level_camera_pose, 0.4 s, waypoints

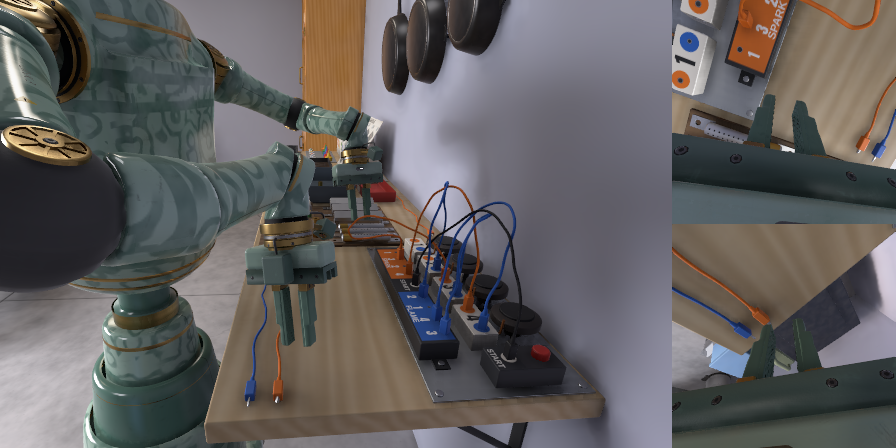R -42 308 410, 12 95 -29, 92 -21 -31, 21. L 66 280 830, 11 95 -30, -97 3 -25, 21. Base. Camera 1214, 1 34 94, 100 -3 0
R489577353512595471592479469021 L516570458511595470403503475021 B500500500

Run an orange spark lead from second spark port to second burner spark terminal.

R485581350506584446598486488021 L494572461501599514402504481021
